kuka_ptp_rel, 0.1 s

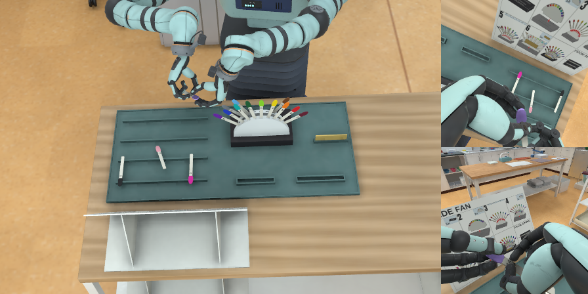R joints 92 61 -52 105 92 -103 157, 601 -139 327, 40 55 -74, 70 -70 -15, 1, tips 14 29 91, 16 47 92, 5 37 55. L joints 116 19 -65 37 137 -99 155, 613 -120 344, -3 -89 -45, -26 -42 87, 16, tips 13 -25 104, 20 -53 105, 5 -53 105. Torso joints 216. Base. Camera 1625 192 1605, -56 -14 -82, -17 98 -6

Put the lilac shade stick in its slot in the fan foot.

R: GRIP(0.0)
L: PTP_REL {A1 -0.07, A2 0.16, A3 -0.01, A4 0.30, A5 -0.03, A6 0.05, A7 0.10}
